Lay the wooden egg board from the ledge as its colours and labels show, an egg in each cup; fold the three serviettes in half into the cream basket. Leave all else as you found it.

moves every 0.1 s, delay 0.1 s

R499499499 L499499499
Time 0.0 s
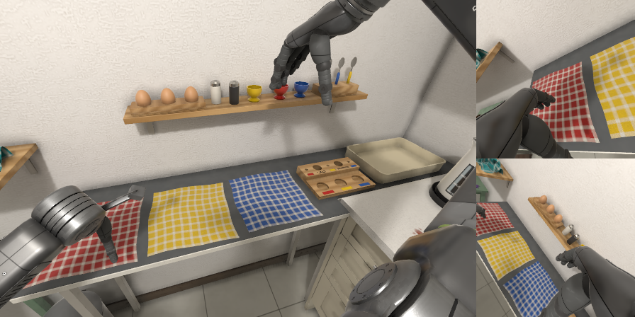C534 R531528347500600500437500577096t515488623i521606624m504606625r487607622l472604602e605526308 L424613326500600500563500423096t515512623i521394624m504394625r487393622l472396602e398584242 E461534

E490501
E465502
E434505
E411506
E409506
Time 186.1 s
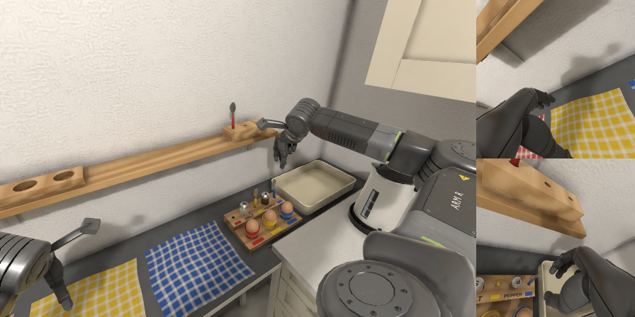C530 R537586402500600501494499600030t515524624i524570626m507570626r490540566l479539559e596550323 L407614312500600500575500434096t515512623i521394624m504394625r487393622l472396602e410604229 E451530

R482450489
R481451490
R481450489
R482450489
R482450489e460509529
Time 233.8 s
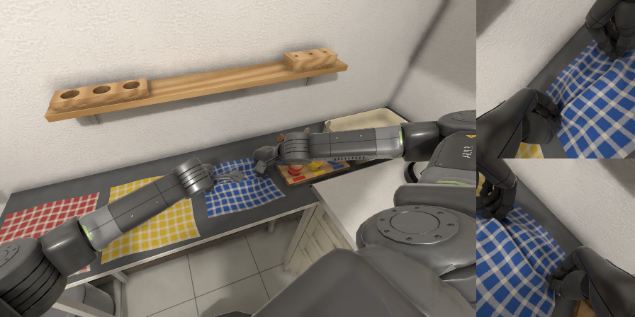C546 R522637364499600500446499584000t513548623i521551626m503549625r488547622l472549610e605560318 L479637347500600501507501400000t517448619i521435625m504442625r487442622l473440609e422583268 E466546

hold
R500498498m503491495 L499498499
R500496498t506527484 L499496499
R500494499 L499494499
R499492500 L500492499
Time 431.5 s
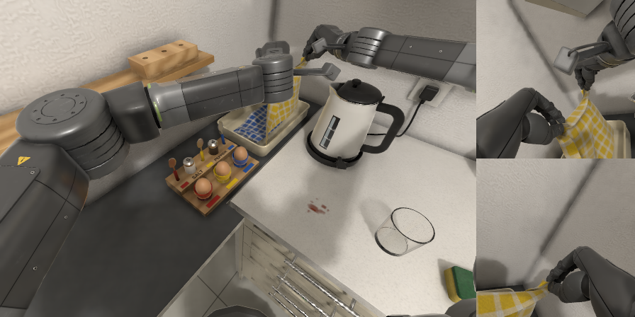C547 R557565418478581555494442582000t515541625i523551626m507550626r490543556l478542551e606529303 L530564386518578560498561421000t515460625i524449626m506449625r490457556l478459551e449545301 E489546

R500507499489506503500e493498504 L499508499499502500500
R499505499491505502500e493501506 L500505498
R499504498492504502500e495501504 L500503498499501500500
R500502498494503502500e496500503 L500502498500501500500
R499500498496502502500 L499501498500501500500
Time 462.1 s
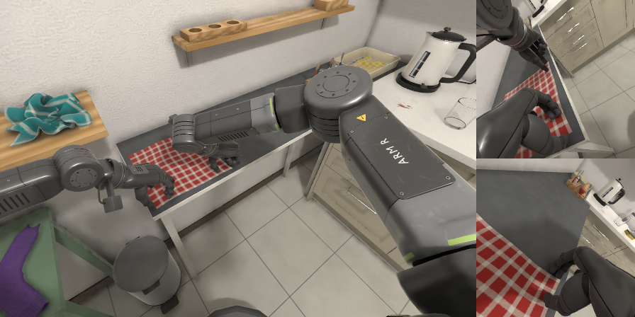C547 R491624359500600500574500567032t515524624i524572626m506568625r490540566l478539559e543547323 L449624329500600500425500434033t515479625i524431625m506430626r490459566l478461560e376562260 E489546

R497503496t500504500i500491499m500495500 L503503501t500491499i500505500m500506500
R497503495t500504500m500495500 L503503501i500505500m500506500
R497503496t500504500i499493499m500495500 L502503501t500494500i500505500m500506500
R497503495t500504500i499492499m500495500 L502503500t500495500i500505500m500506500
R497503495t500504500m500495500 L502503500t500494500i500505500m500506500
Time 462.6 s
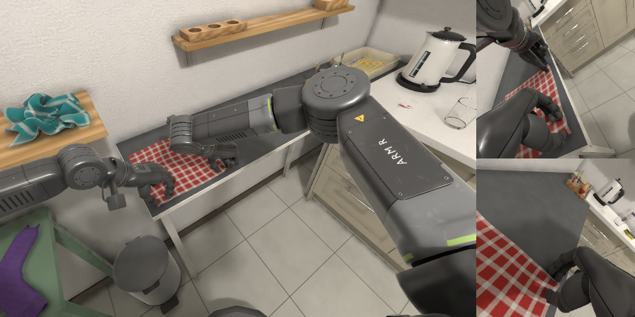C547 R490624358499600500574500567018t515530624i524566626m506561625r490540566l478539559e542547323 L450624330500600500425500434019t515472625i524439626m506437626r490459566l478461560e377562261 E489546

R497502495t500503500i500493500m500495500 L502503501t500492499i500506500m500506499
R498502496t500503500i500494500m500495500 L503503502t500490499i500506500m500507499
R498502497t500502501i500494500m500495500 L504503502t500489499i500506500m500506500
R498503497t500503500i499491499m500495500 L504503502t500488498i500507499m500505500
R497503496t500504500i499491499m500495500 L504504503t500485498i500507499m500505500
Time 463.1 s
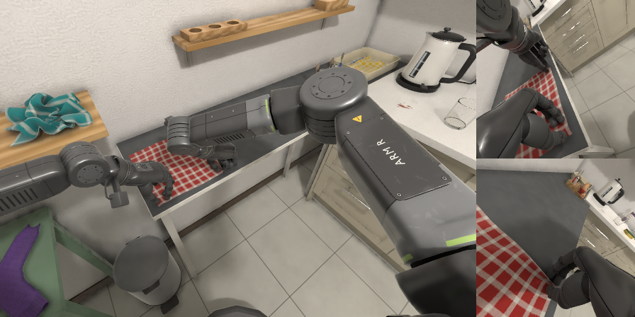C547 R489624357500600500574500567006t515535625i525560627m506553626r490540566l478539559e542547323 L451624331499600500425499434009t514471626i524448626m506447626r490459566l478461560e378562263 E489546

Rt500505500i499490499m500494500 L504504503t501486498i500506499m500506500
Ri499489498 Lt501485498m500505500
Rt500505500i499489497m500496499 Lt501484496i499502499m500502498
Rt500507500 Lt502476493i498505498m499506496r500500498l501500498
Rt500507498i499496499m499495498 Lt503470490i497508497m499509495r500500497
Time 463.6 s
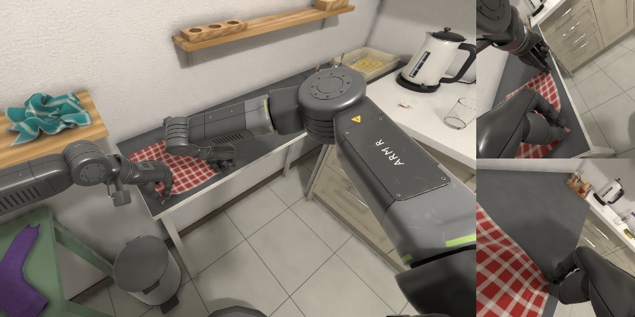C547 R489624357500600500574500567000t515538626i525550626m507550627r490540566l478539559e541547323 L452624331499600500425499434000t514462626i523454624m506452624r490459566l479461559e378562263 E489546

Rt501515495i497492497m499491496r500500498l501500498 Lt503474490m499509496r500500497l501500497
Rt502522491i495488495m498487493r500500497 Li497508496r500500497
Rt502525490i495488495m498487493r500500497l501500497 Lr500500497l501500497
Rr500500497 L501503499r500500497
Rt502524490r500500497l501500498 Lr500500497l500500498
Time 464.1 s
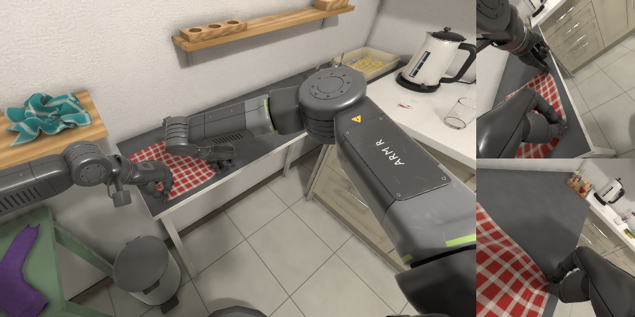C547 R489624356500600499574501567000t515538625i522550626m509549626r490540562l479539556e541547323 L452624331500600500425500434000t515459625i524455624m507454624r490460561l479461555e378562263 E489546

Ri498487494r500500497l500500498 Lr500500497l500500498
Rr500500497l500500498 Ll500500498
Ri497488495l500500498 Lr500499498l500499498
Rr500501497l500501498
Rl500501498 Ll500499499
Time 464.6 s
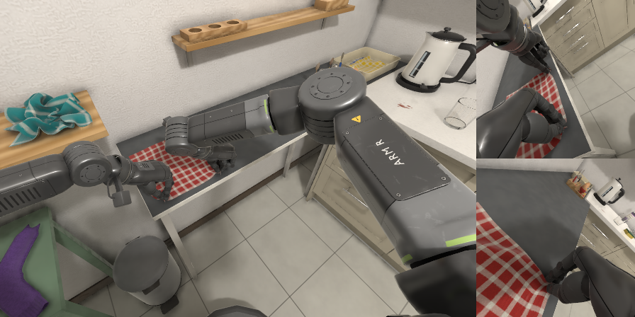C547 R489624356500600499574501567000t515538625i524549625m508549626r490540558l479540553e541547323 L452624331500600500425500434000t515459625i524454624m507454624r490459557l479460552e378562263 E489546

Lr499499499l500499499
Rr500501499l500501499
R500502499500499500500 L501501499r500499499l500499499
R500499500500498500500r499502499l500501499 L501499500500499500500r500499499
R500495500501497500500 L502495501500498499500
R501490501501496500500 L502490502501497499500
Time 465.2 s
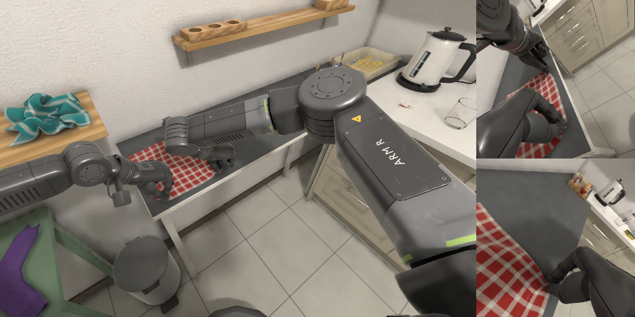C547 R488623356500600500573501569000t515538625i523548625m508549626r490542556l478542551e542546323 L452624331500600500425500433000t515458625i524454624m507454624r490457556l478458551e378562262 E489546

R502485502502495500500 L502484502502496499500
R502482503502494500500 L502481502502496499500t502478491
R501480503502494500500 L502479503502495499500
R501479503502494499500 L502479504501495499500
R501481504502494499500 L502481504501495499500t500498500i499498501m499496501r500500501l500500501
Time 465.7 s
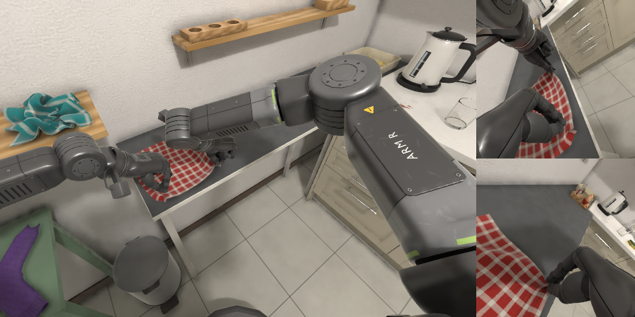C547 R488615358500600503566498575000t515538625i523548625m508549626r490543556l478542551e545541323 L452615333502600503431503428000t516458625i524453624m507454624r490457556l478458551e377559262 E489546

R501483503501495500500e503487499 L502484503501496499500i499497501r500501504l501501504e500496501
R501486502501495500500 L502486502502497499500t500497499m500498500r500502506l501502505e499493500
R501487502501496500500 L501487502502497499500t500494498i499501499r500501505l501502505
R501491501501497500500 L501490501t500495498
R501493501501498500500 L502492500500498500500t500496499r500500502
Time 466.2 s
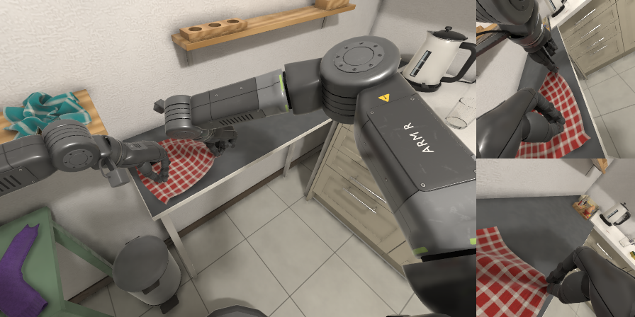C547 R488608360500600505559496580000t514538625i523548625m508549626r490543556l478542551e547535322 L452608335503600505435506424000t515458625i524450625m507450625r490459562l479461557e377556262 E489546

R501496500 L502495500
R501497500
hold
Lt500496498i500501500m499500500
hold
hold
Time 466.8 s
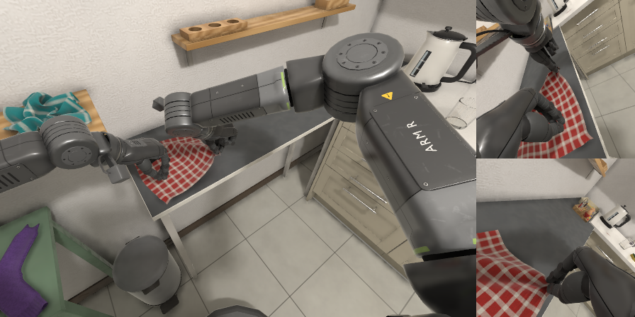C547 R488607360501600505559495581000t514538625i523548625m508549626r490543556l478542551e547535322 L453607335503600505436506423000t515457625i524449626m506450625r490459563l479461557e377555262 E489546

Lr500500499
Li499502499m500501500l500500499
Lt500496499r500500499l500499499
Lr500500499l500499499
Lt501495498r500500499
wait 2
R502501499 L501501498500501500500
R502503499500501500500 L501502498499502500500t500502500i501496501m500494501
R502506499499503500500 L501505497498503501500t500516501i501483502m501482502r500500502l500500502
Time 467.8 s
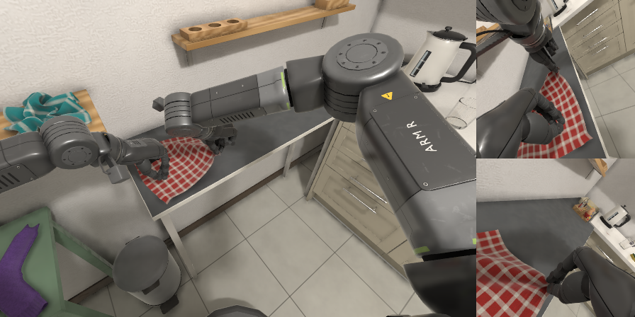C547 R488607360501600505559495581000t514538625i523548625m508549626r490543556l478542551e547535322 L453607335503600505436506424000t515458624i524450625m506450625r490459562l478460556e377556262 E489546

R502508499499504500500 L502506496498504502500t500526500i501473501m500474501r500500503l501501503
R502509499499504500500 L502508496498504502500t500523499i500479499m500478499r500500502
R502508500500503500500 L502507497499503501500t500513499i499488498m500488499r500500502l500500501
R502508500499503500500 L502507497499502501500m500496499l500500501
R502509499499503500500 L503508497499503501500i499499500
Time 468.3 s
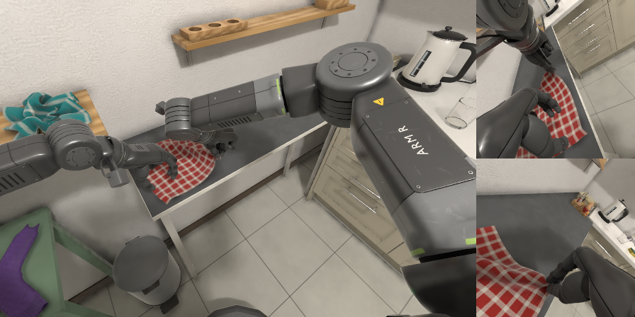C547 R489612360501600504563496577000t514538625i523548625m508549626r490543556l478542551e545539322 L453611333502600502431502428046t515484624i524423625m506422625r490459565l479461559e378557263 E489546

R502509499499503500500 L502508498r500501501
R503508500499503500500 L502508498499502501500
R503507500499503500500 L501507499
R502504500 L502505499
L501502499
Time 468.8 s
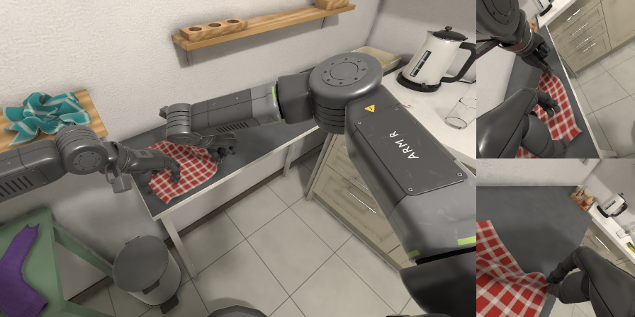C547 R489616360501600501567498574000t515538625i523548625m508549626r490543556l478542551e544542323 L453616333500600500429500430048t515485624i523422626m506422625r490460566l479461560e379559264 E489546

R501500499500500500500
L501499499
hold
hold
L502501499
L502504499
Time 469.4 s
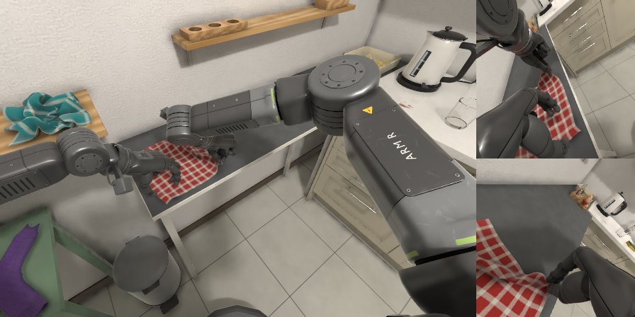C547 R489617360502600501568498574000t515538625i523548625m508549626r490543556l478542551e544542323 L453616333500600500429500430048t515485624i523422626m506422625r490460566l479461560e379559264 E489546

L503507499
L503509499
L503509498
L503508498
L502506499500501501500
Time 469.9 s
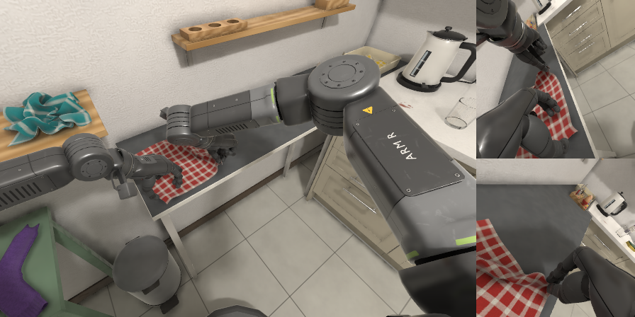C547 R489617360502600501568498574000t515538625i523548625m508549626r490543556l478542551e544542323 L454620332500600500429500430048t515485624i523422626m506422625r490460566l479461560e379561264 E489546

L502504499
hold
hold
hold
L501499499
L501500499
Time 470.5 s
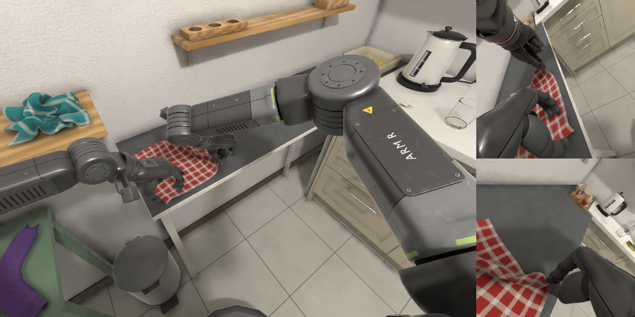C547 R489617360502600501568498574000t515538625i523548625m508549626r490543556l478542551e544542323 L454622332500600500428500431048t515485624i523422626m506422625r490460566l479461560e379562264 E489546

L501502499
L501502500
L501502500
L501502499
L501502499
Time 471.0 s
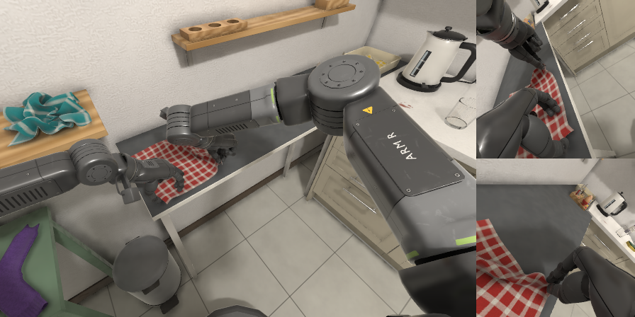C547 R489617360502600501568498574000t515538625i523548625m508549626r490543556l478542551e544542323 L454624332500600500428500431047t515485624i523422625m506422625r490460566l479461560e380562264 E489546

L501503499
hold
hold
Li501499500
Li501498500
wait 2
L501502499t500495500i500504500m500504500
L502502500500500500500
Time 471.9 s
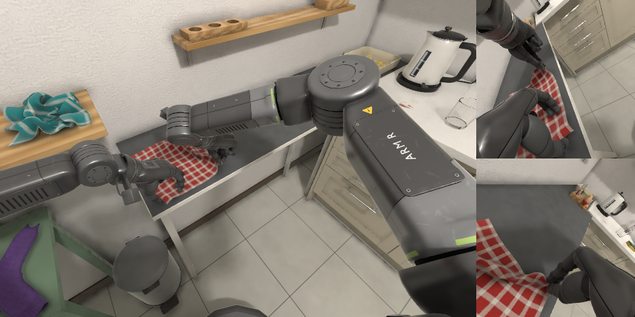C547 R489617360502600501568498574000t515538625i523548625m508549626r490543556l478542551e544542323 L454624333500600501428501431047t515484624i524423625m506422625r490460566l479461560e380563264 E489546

L503502500m500504500
L503502501t500496500i500504500m500504500
L503502501i500504500m500504500
L503502502i500504500m500504500
L504502502t500494500i500504500m500504500
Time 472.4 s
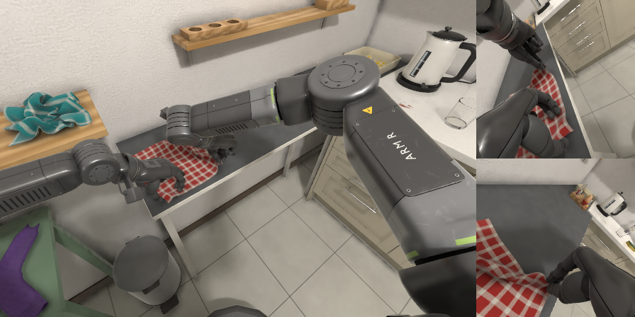C547 R489617360502600501568498574000t515538625i523548625m508549626r490543556l478542551e544542323 L455624333500600501428501431040t515484624i524428625m506429625r490460566l479461560e380563266 E489546

Li500504500m500504500
L503502501i500504500m500504500
L504502502t500493500m500504501
L504502502i500504500m500504500
L504502501t500492499i500504500m500505500
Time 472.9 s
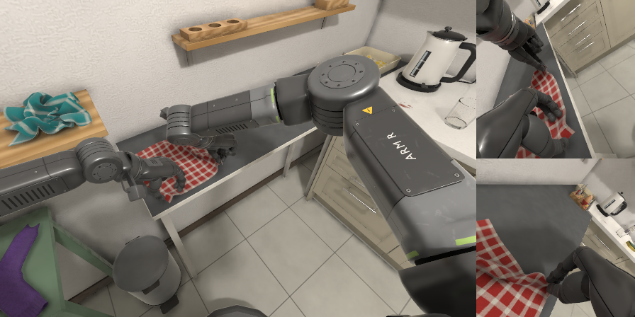C547 R489617360502600501568498574000t515538625i523548625m508549626r490543556l478542551e544542323 L457624335500600500428500431034t515484625i524434625m506436625r490460566l479461560e381563267 E489546

L503502501t500491499i500504500m500505500
L504502502i500504500m500505500
L504501502t501493500i500504500m500505500
Lt501493500i500504500m500505500
L503501501t501492500i500504501m500505500
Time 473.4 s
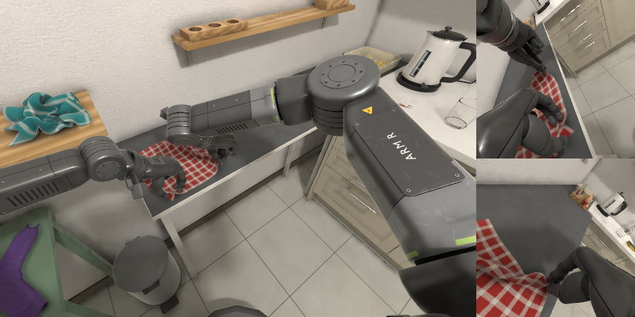C547 R489617360502600501568498574000t515538625i523548625m508549626r490543556l478542551e544542323 L458624336500600500428500431023t514479625i523440625m506443625r490460566l479461560e382563268 E489546

L504502502t501490499i500504500m500505500
Lt500490499i500505500m500505500
Lt500490499i500505500m500505500
Li500505500m500505500
L501502499t500492499i500506499
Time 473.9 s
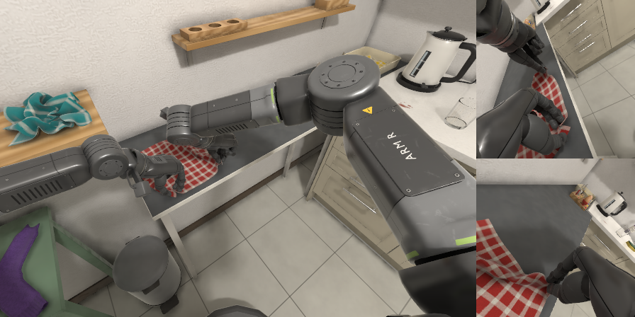C547 R489617360502600501568498574000t515538625i523548625m508549626r490543556l478542551e544542323 L458624336500600500428501431007t515471625i524447626m506451626r490460566l479461560e383563269 E489546

Lt500492500i500505499
hold
Lt501492498m500504498
Lt502484495i498507497m499507496r500499498l500500498
R501499500 Lt503477492i496510496m499509495r500500497
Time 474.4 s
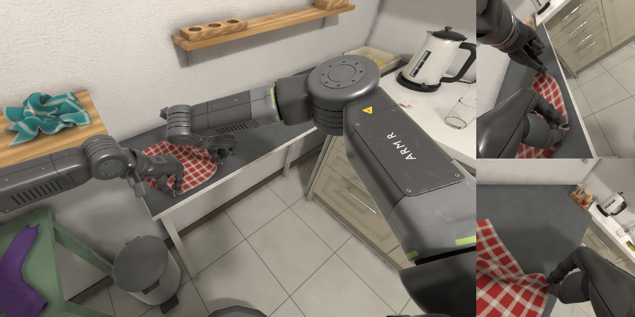C547 R489617360502600501568498574000t515538625i523548625m508549626r490543556l478542551e544542323 L458623336500600501428501431000t514468625i524452625m506454625r490460566l479461559e383563269 E489546

Lt503475491i496510496m499509495r500500497l501500497
Lr500500497
Lr500500497l501499498
Lr500500497l500500498
Lr500500497l500500498
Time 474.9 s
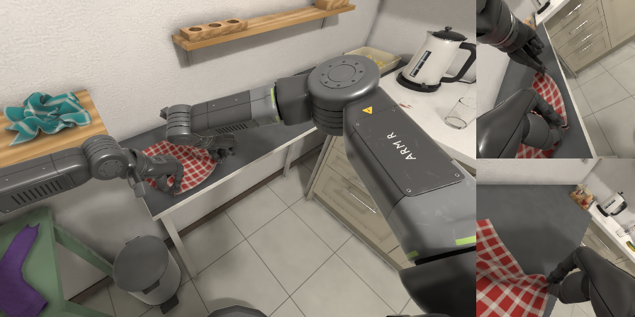C547 R489617360502600501568498574000t515538625i523548625m508549626r490543556l478542551e544542323 L458624336500600500428500430000t514467625i522454624m506455625r490460561l479460556e383563269 E489546

Lr500500497l500500498
L501501499l500499498
L501499499r500499498l500499498
R502498500 L501497499
R502497500 L500494499l500499499
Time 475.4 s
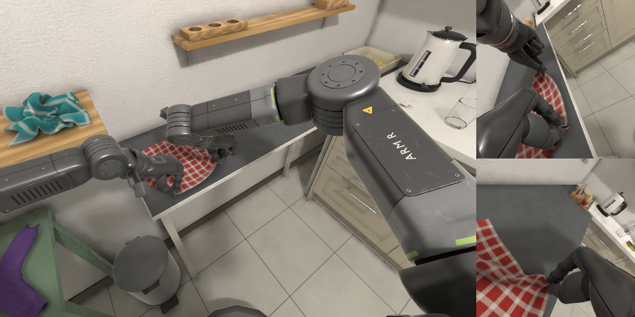C547 R489617360502600501568498574000t515538625i523548625m508549626r490543556l478542551e544542323 L458623336500600500428500431000t515466625i522454624m506455625r491459557l479459552e383563268 E489546

R502495500 L500491499r499499499l500499499
R502495500 L500488499
R502494501 L500486500500499500500r499499499
R502493502500499500500 L500484501r500498499
R502491502501498500500e503491499 L501483501501498500500
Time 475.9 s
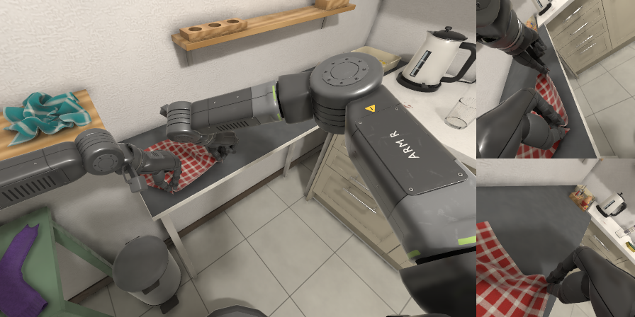C547 R490614361502600501567498574000t515538625i523548625m508549626r490543556l478542551e545541323 L458618336501600500429501430000t515466625i522454624m506455625r490458556l478458551e382561268 E489546

R502489502501497501500 L501483501502497499500
R502488501501496501500 L500483501502496499500
R502488501501495500500 L500484501502495499500
R502488501502494500500 L500485502502495499500
R502488501502495500500 L501486502502496499500
